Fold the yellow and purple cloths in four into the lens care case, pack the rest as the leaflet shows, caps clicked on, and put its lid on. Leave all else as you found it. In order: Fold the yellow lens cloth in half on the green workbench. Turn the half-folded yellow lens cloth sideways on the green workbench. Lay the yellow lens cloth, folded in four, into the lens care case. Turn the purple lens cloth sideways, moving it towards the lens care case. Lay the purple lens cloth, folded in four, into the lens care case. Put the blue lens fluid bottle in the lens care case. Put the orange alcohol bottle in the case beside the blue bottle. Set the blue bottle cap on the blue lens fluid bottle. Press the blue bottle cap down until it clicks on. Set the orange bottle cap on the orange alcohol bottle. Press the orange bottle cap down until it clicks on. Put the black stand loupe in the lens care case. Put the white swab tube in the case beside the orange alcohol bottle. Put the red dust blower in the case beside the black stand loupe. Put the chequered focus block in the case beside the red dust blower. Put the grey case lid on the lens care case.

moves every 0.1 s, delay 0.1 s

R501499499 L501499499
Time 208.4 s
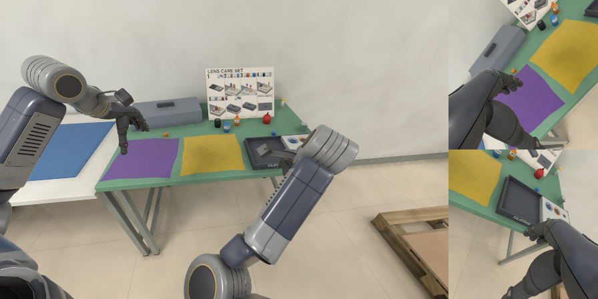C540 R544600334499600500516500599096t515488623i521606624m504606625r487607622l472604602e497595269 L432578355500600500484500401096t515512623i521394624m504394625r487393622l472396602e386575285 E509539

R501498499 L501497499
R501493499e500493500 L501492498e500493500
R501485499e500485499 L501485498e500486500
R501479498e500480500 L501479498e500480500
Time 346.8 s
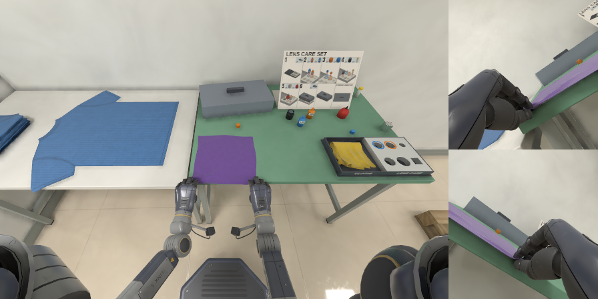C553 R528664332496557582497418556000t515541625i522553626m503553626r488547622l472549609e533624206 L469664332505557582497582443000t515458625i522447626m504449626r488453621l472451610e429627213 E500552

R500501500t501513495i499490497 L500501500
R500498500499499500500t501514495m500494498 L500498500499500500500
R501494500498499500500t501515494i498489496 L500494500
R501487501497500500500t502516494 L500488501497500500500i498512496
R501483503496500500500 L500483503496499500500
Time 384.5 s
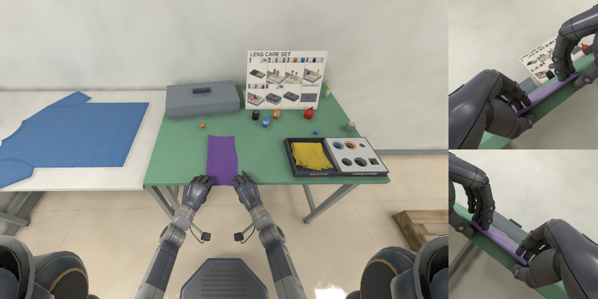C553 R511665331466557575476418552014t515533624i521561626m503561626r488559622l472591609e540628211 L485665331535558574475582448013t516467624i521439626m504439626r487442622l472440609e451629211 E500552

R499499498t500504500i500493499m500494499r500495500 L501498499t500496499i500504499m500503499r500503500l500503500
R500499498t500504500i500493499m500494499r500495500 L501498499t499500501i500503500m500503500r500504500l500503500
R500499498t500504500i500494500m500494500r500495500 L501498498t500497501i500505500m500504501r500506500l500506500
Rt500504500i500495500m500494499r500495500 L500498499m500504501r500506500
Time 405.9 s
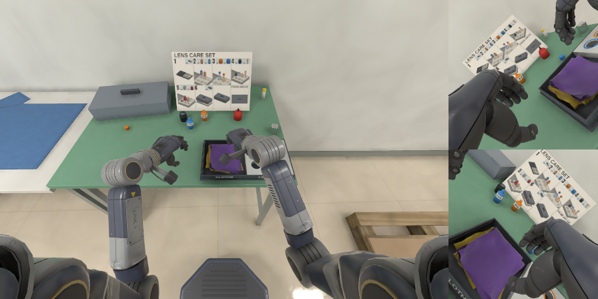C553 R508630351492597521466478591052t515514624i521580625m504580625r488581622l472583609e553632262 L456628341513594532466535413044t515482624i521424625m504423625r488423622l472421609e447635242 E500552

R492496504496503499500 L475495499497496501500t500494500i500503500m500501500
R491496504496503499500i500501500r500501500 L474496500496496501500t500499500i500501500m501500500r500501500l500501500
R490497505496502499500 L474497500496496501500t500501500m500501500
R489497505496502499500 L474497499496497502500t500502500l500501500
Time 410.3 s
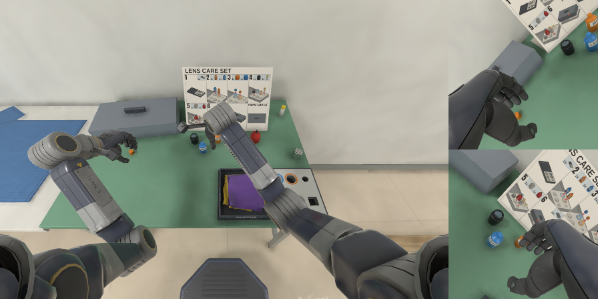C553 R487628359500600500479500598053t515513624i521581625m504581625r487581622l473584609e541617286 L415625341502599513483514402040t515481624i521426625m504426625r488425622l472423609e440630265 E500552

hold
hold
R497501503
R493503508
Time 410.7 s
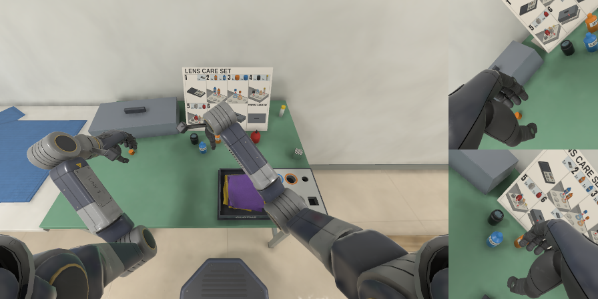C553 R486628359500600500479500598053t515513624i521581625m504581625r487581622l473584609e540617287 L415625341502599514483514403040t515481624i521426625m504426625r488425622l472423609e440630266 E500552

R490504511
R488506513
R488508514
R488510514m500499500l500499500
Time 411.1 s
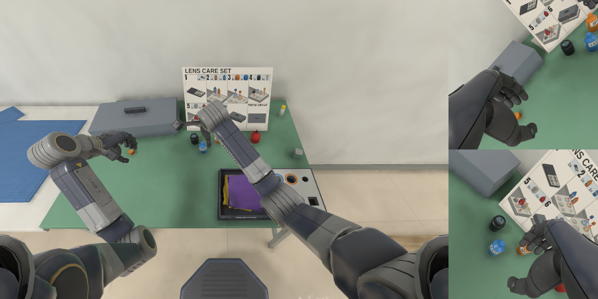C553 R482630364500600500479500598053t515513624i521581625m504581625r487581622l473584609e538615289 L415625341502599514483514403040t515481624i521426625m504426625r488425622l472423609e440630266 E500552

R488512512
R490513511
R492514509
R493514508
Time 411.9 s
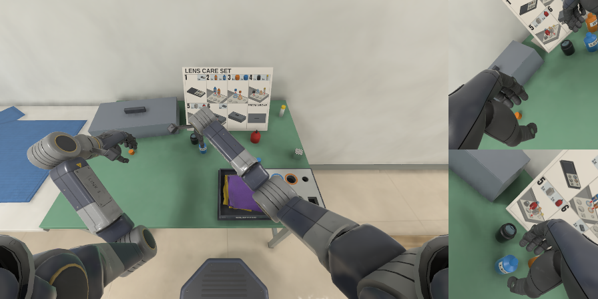C553 R474644373500600500480500598053t515513624i521581625m504580625r487581622l473583609e533610292 L415625341502599514483514403040t515481624i521426625m504426625r488425622l472423609e440630266 E500552

R500520500t500506500i500497500m500499500
R501518499t500501500i500499500m500500501
R501515499t500505500i500497500m500498500r500499500
R501510499t500498500i500501500m500499500
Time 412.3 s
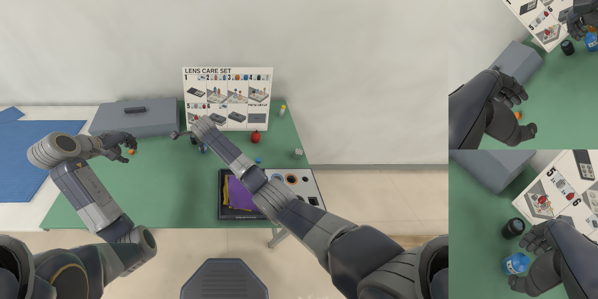C553 R474653374500600500480500598049t515516624i521579625m504580626r488581622l473582610e533611291 L415625341502599514483514403040t515481624i521426625m504426625r488425622l472423609e440630266 E500552

R501504499i500501500
Ri500501500
Rt500499500
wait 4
R502499499
hold
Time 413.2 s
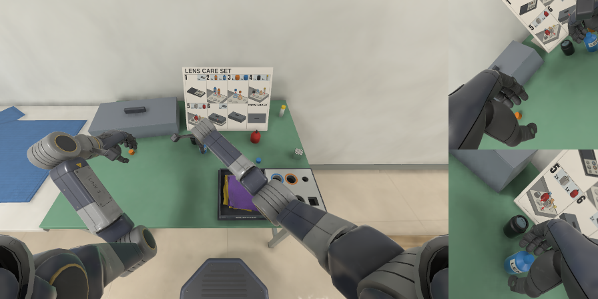C553 R473655374500600500480500598050t515514624i521580625m504579625r488580622l473582610e532612290 L415625341502599514483514403040t515481624i521426625m504426625r488425622l472423609e440630266 E500552

hold
hold
Rt500505500i500495500m500495500r500495500l500497500
hold
Rt500505500i500495500m500495500r500495500l500497500
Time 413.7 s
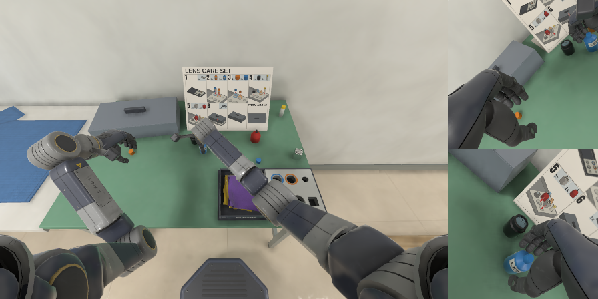C553 R474655374500600500480500598046t515516624i521577625m504577625r488578622l473580610e533612290 L415625341502599514483514403040t515481624i521426625m504426625r488425622l472423609e440630266 E500552

Rt500504500i500495500m500495500r500495500l500497500
Rt500504500i500495500m500495500r500495500l500496500
Rt500504500i500495500m500495500r500495500
Rt500504500i500495500m500495500r500495500l500496500
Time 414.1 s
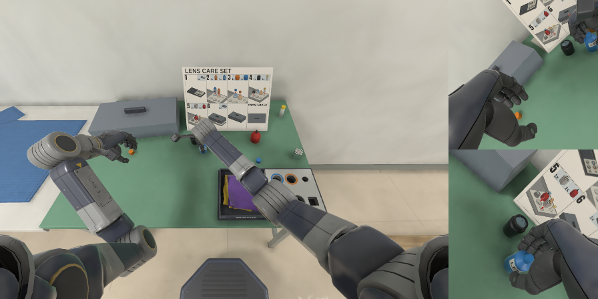C553 R474655374500600500480500598034t515522624i521571625m504570625r488571622l473576609e533612290 L415625341502599514483514403040t515481624i521426625m504426625r488425622l472423609e440630266 E500552

Rt500504500i500495500m500495500r500495500l500496500
Rt500499500i500495500m500499500r500495500l500496500
Rt500502500i500499500m500499500r500494500l500494500
Rt500508498i500498499m500498499l500492500
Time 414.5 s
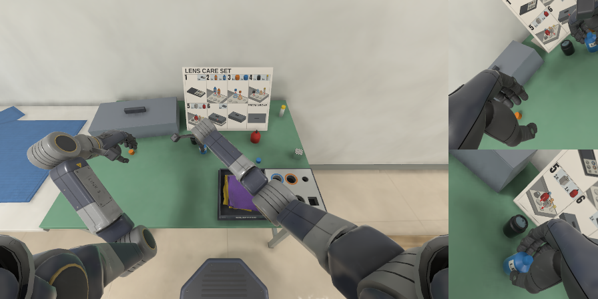C553 R474655374500600500480500598030t515522625i521566626m504567626r488565622l473571609e533612290 L415625341502599514483514403040t515481624i521426625m504426625r488425622l472423609e440630266 E500552

Rt501514497i500496499m500496499
Rt501511498m500497499
Ri500494499m500495499r500499500l500498500
Rm500495498
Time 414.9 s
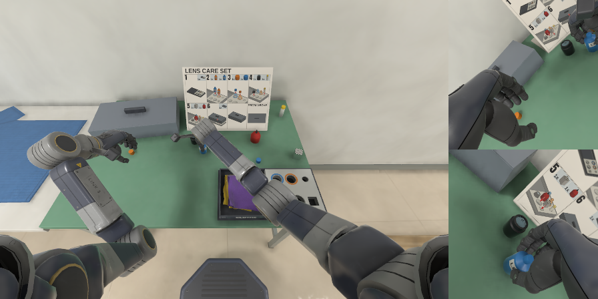C553 R474655374500600500480500598027t515525624i521567626m504568626r488562622l472564610e533612290 L415625341502599514483514403040t515481624i521426625m504426625r488425622l472423609e440630266 E500552

R501499499
Rt500510498
R501495499
R501488499
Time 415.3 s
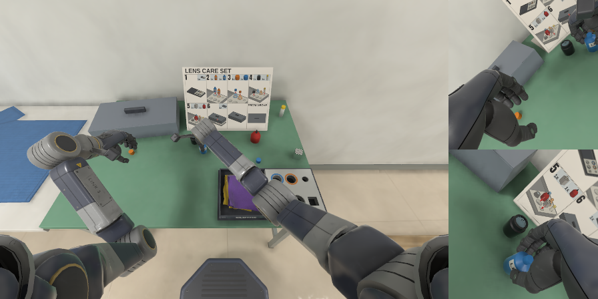C553 R474654374500600500480500598027t515525624i522566626m504567625r488561622l472563610e533612290 L415625341502599514483514403040t515481624i521426625m504426625r488425622l472423609e440630266 E500552

R501482499
R502478498
R506476496
R513476491
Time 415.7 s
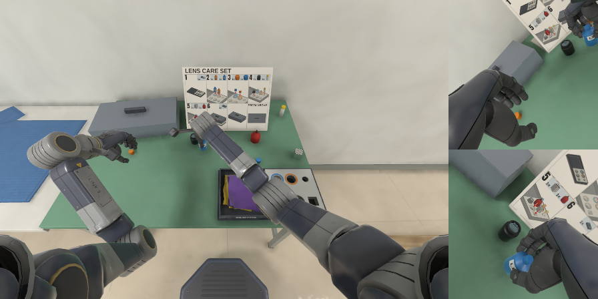C553 R475645373500600500480500598027t515525624i522566626m504567625r488561622l472563610e533611291 L415625341502599514483514403040t515481624i521426625m504426625r488425622l472423609e440630266 E500552

R520478486
R526480482
R529485481499500500500t501512497i499494498
R529491481t501514497i499493498
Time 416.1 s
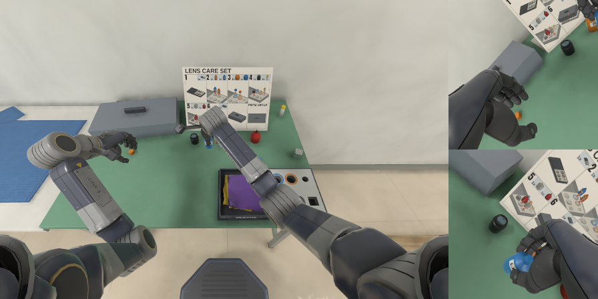C553 R485637367500600500480500598027t515525624i521566625m504567625r488561622l472563610e539617287 L415625341502599514483514403040t515481624i521426625m504426625r488425622l472423609e440630266 E500552

R528495482m501495499
R528498483
R528499484t501511497i500494498
R528499484t500510498
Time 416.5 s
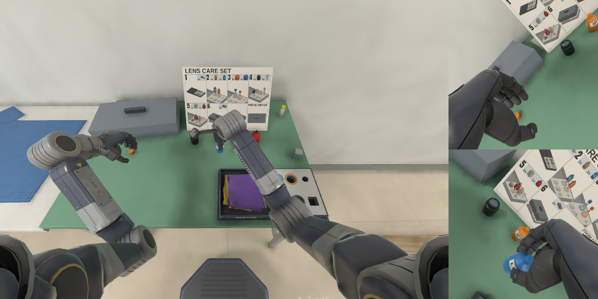C553 R497635359500600500480500598027t515525624i521566625m504567626r488561622l472563610e546623280 L415625341502599514483514403040t515481624i521426625m504426625r488425622l472423609e440630266 E500552

R528499484t500509498i499495499m500495498
R529499484i499495499
R530499484
R530499484
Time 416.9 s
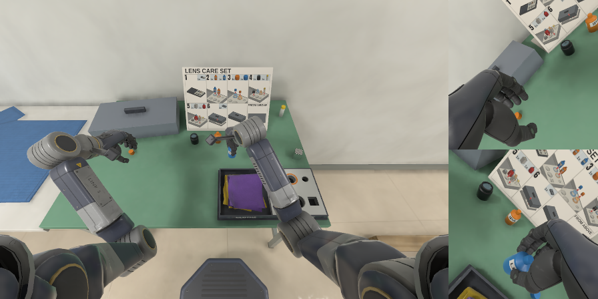C553 R508635353500600500480500598027t515525624i521567625m504567626r488561622l472563610e550626274 L415625341502599514483514403040t515481624i521426625m504426625r488425622l472423609e440630266 E500552

R530499485
R531500485
R531500485
R530499485
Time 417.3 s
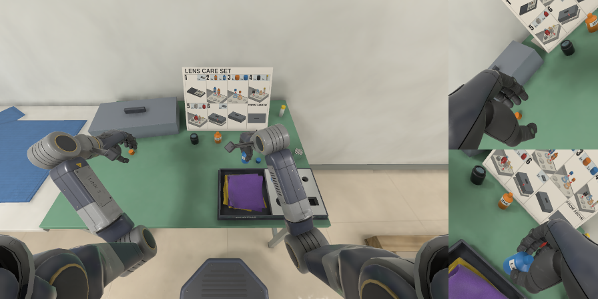C553 R522635347500600500479500598027t515525624i521567625m504567626r488561622l472563610e553630266 L415625341502599514483514403040t515481624i521426625m504426625r488425622l472423609e440630266 E500552

R530499485
R530500486
R530500486
R529500486
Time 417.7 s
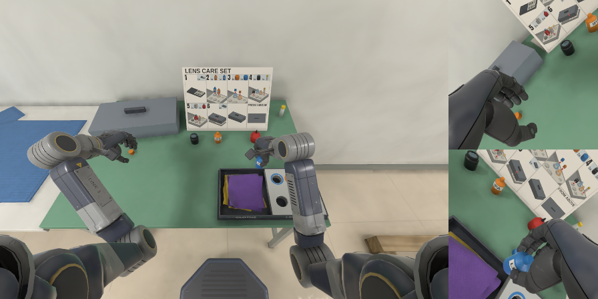C553 R535635341500600500479500598027t515525624i521567625m504567626r488561622l472563610e555633258 L415625341502599514483514403040t515481624i521426625m504426625r488425622l472423609e440630266 E500552

R531503486
R533507486
R529511488
R519514492
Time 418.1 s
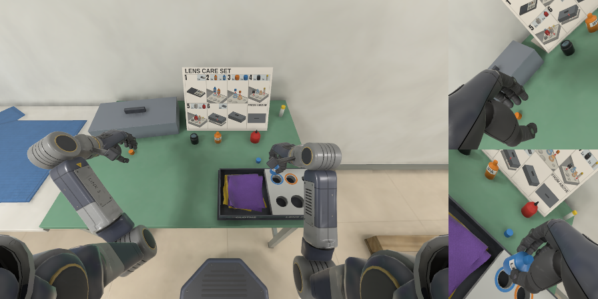C553 R550638334500600500479500598027t515525624i521567625m504567626r488561622l472563610e555634249 L415625341502599514483514403040t515481624i521426625m504426625r488425622l472423609e440630266 E500552

R510516495
R503516498
R500512499
hold
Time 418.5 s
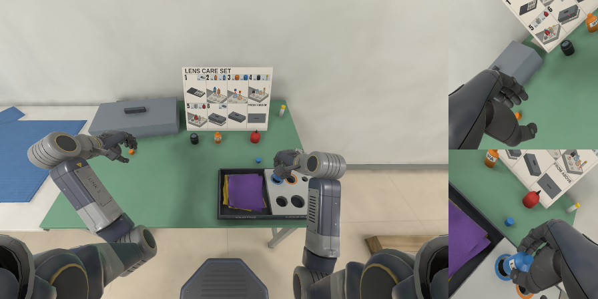C553 R552645333500600500480500598027t515525624i521567625m504567626r488561622l472563610e554635244 L415625341502599514483514403040t515481624i521426625m504426625r488425622l472423609e440630266 E500552

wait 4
R500500499
hold
hold
hold
R500500499
R500502499
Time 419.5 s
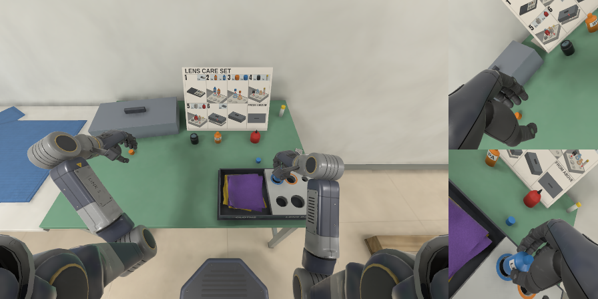C553 R552645333500600500480500598027t515525624i521567625m504567626r488561622l472563610e553635244 L415625341502599514483514403040t515481624i521426625m504426625r488425622l472423609e440630266 E500552

R500504499
R500504499
R500503499
R500503499
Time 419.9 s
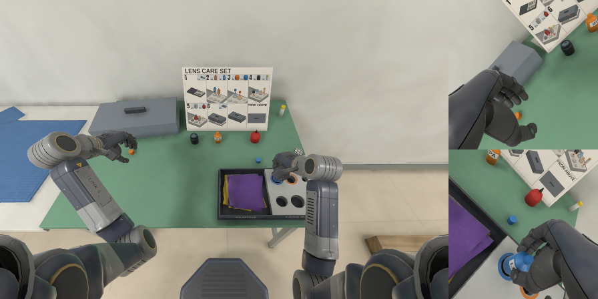C553 R552647333500600500480500598027t515525624i521567625m504567626r488561622l472563610e553635242 L415625341502599514483514403040t515481624i521426625m504426625r488425622l472423609e440630266 E500552

R500503499
R500504499
R500504499
R500504499
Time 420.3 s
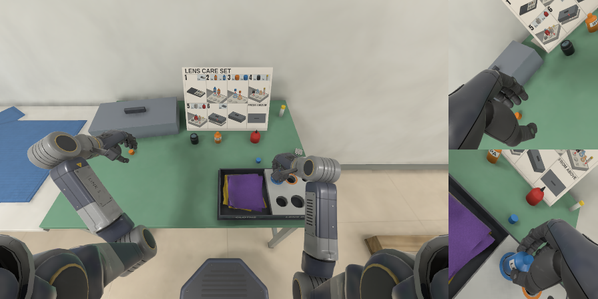C553 R552649333500600500480500598027t515525624i521567625m504567626r488561622l472563610e553635242 L415625341502599514483514403040t515481624i521426625m504426625r488425622l472423609e440630266 E500552

R500504499
R500503499
R501503499
R501504499
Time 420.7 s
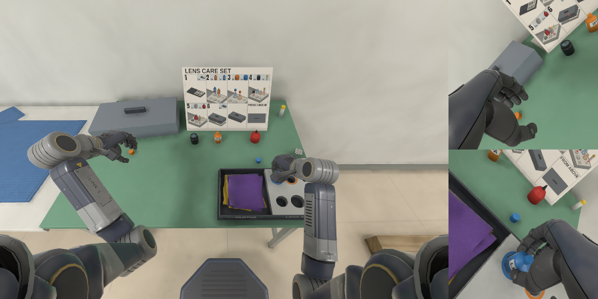C553 R552651333500600500479500598027t515525624i521567625m504567626r488561622l472563610e552635240 L415625341502599514483514403040t515481624i521426625m504426625r488425622l472423609e440630266 E500552

R500504499
R500503499
R500503499
R500504499
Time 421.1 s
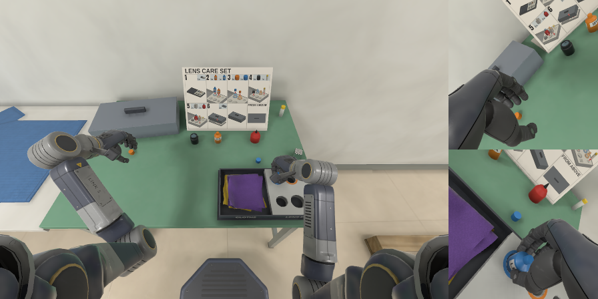C553 R552653333500600500480500598027t515525624i521567625m504567626r488561622l472563610e552635240 L415625341502599514483514403040t515481624i521426625m504426625r488425622l472423609e440630266 E500552

hold
R500500499500500500500t500511498i500494499
Rt500513497
hold
Ri500494498
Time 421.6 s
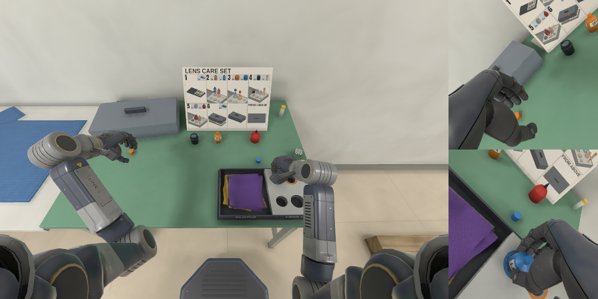C553 R552653333500600500480500598027t515525624i521566625m504567625r488561622l472563610e552635239 L415625342502599514483514403040t515481624i521426625m504426625r488425622l472423609e440630266 E500552

hold
hold
hold
Rt500506499i500497500m500498500
Rt500499500i500501500m500501500
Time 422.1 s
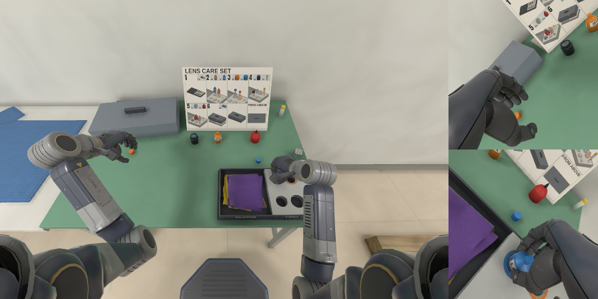C553 R552653333500600500480500598028t515524624i522567625m504568626r488561622l472563610e552635239 L415625342502599514483514403040t515481624i521426625m504426625r488425622l472423609e440630266 E500552

Rt500498500i500502500m500502500r500502500l500502500
Rt500497500i500503500m500503500r500504500l500504500
Rt500497500i500504500m500504500r500505500l500505500
Rt500492500i500509500m500508500r500513500l500513500
Rt500493500i500509500m500508500l500513500
Rt500495500r500511500l500511499
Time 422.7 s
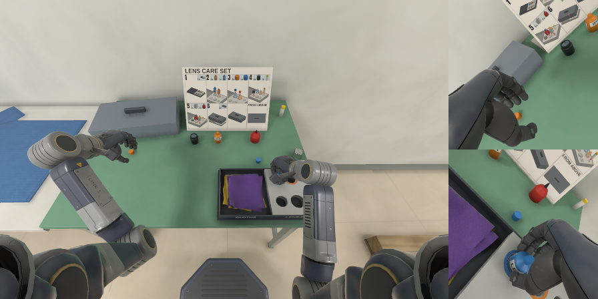C553 R552653333500600500480500598037t515520624i522572625m504573626r488567622l472570610e552635239 L415625341502599514483514403040t515481624i521426625m504426625r488425622l472423609e440630266 E500552

Rr500506500
hold
Ri499500500
hold
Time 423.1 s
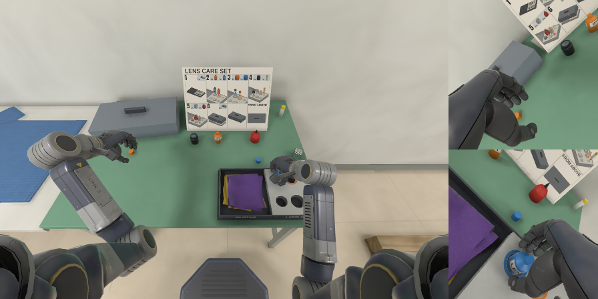C553 R552653333500600500480500598049t515515624i521578625m504578626r488579622l472581609e552635239 L415625341502599514483514403040t515481624i521426625m504426625r488425622l472423609e440630266 E500552

hold
R500498499
R500492499
R501485499i500501500
R501480499
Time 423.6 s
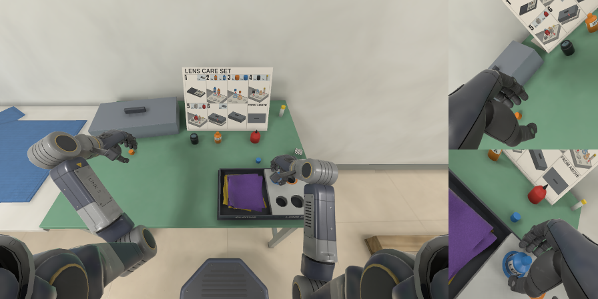C553 R552651333500600500480500598049t515515624i521578625m504578626r488579622l472581609e552635240 L415625341502599514483514403040t515481624i521426625m504426625r488425622l472423609e440630266 E500552

R500476500
R496476502
R492479507m500501500r500501500l500501500
R486482514
